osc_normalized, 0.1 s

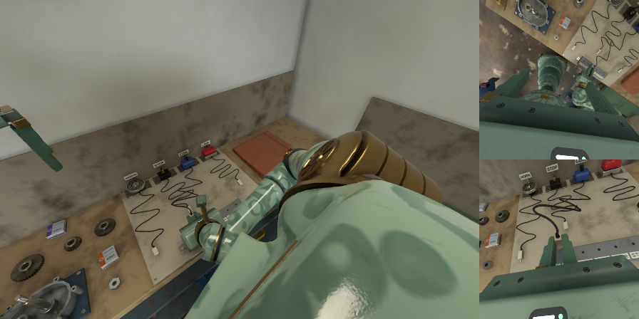R 362 -245 109, 76 -27 -59, -33 -95 0, 13. L 409 -24 462, 0 0 -100, 0 -100 0, 110. Base. Camera 73 -70 649, 39 -61 -69, -84 -54 0

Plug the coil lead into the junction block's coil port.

[-0.005, 0.032, -0.046, -0.023, -0.088, -0.002, 1.00, 0.000, 0.000, 0.000, 0.000, 0.000, 0.000, -1.00, 0.000, 0.000, 0.000]
